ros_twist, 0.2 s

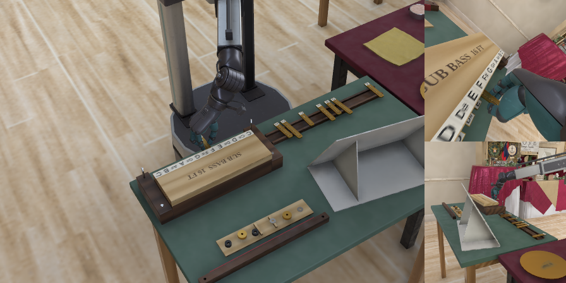R 608 -430 74, 0 0 -100, 1 -100 0, 14, tips 14 33 122, 23 62 123, 6 62 123, -8 29 64, -17 31 57. Base. Camera 1743 -938 1334, -64 30 -71, 48 87 -7

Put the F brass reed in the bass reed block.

twist: {linear: {x: 0.021, y: -0.002, z: -0.001}, angular: {x: 0.00, y: -0.03, z: 0.00}}
gripper: {position: 0.000}
thumb: {thumb_x: 0.000, thumb_y: 0.000, thumb_z: 0.000}
index: {index_x: 0.000, index_y: 0.000, index_z: 0.000}
middle: {middle_x: 0.000, middle_y: 0.000, middle_z: 0.000}
ring: {ring_x: 0.000, ring_y: 0.000, ring_z: 0.000}
little: {little_x: 0.000, little_y: 0.000, little_z: 0.000}
cmd_vel: {linear: {x: 0.000, y: 0.000}, angular: {z: 0.00}}
